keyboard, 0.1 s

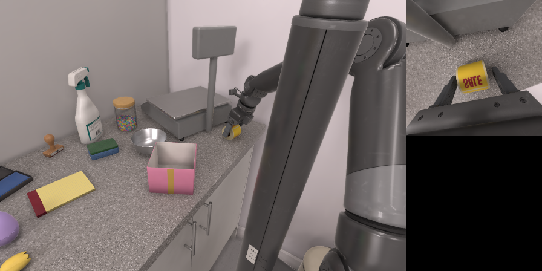R 144 469 813, -25 94 23, 68 0 73, 81. Camera 1414, 2 52 85, 100 -5 0

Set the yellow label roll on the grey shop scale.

> a1 x35
